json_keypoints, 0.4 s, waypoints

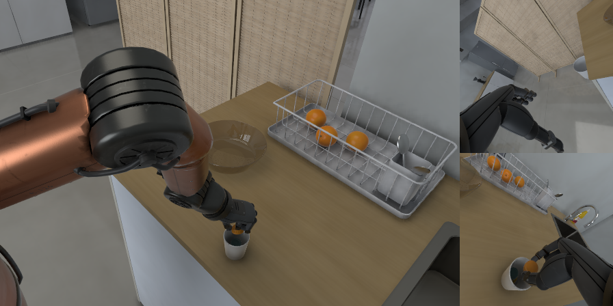R 266 -585 97, 14 2 -99, 17 -99 1, 13, tips 14 21 105, 13 56 105, 5 38 53, -8 36 47. L 429 -10 288, 0 0 -100, -100 0 0, 81, tips 13 10 103, 18 -89 104, 3 -89 105, -11 -90 102. Camera -236 -549 741, 76 -1 -65, 2 -100 5
{"right": {"points": [249.5, -587.4, 215.8, 263.3, -568.9, 96.9, 269.0, -601.4, 97.1], "thumb": [14.0, 21.2, 104.5], "index": [13.1, 55.8, 105.1], "middle": [5.4, 37.8, 52.9], "ring": [-8.2, 35.8, 47.4]}, "left": {"points": [429.0, -10.1, 408.1, 378.7, -10.0, 288.1, 479.3, -10.0, 288.1], "thumb": [12.6, 10.3, 103.3], "index": [17.7, -89.0, 104.3], "middle": [3.4, -89.5, 105.3], "ring": [-10.6, -90.1, 102.1]}}

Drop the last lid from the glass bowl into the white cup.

{"right": {"points": [247.2, -587.2, 213.7, 262.0, -575.0, 94.9, 265.4, -594.7, 94.9], "thumb": [14.7, 28.4, 103.2], "index": [13.9, 48.3, 103.3], "middle": [5.4, 37.0, 53.5], "ring": [-8.1, 35.6, 47.6]}, "left": {"points": [429.2, -10.1, 407.9, 378.9, -10.0, 287.9, 479.5, -10.1, 287.9]}}
